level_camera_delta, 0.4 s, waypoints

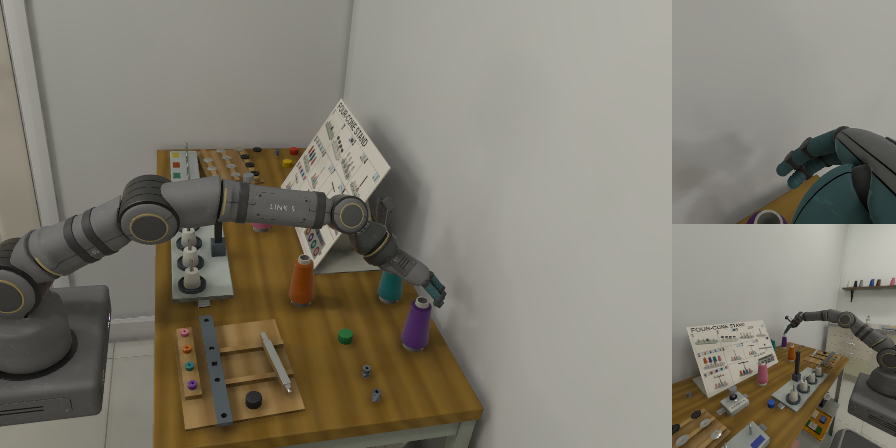R 223 644 882, 41 82 40, 70 0 -72, 57, tips 13 5 104, 18 74 105, 3 74 105. Base. Camera 780, 5 51 86, 100 -10 0

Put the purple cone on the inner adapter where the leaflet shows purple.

R501545500500500500501t500500500i500500500m500501500 B500500500
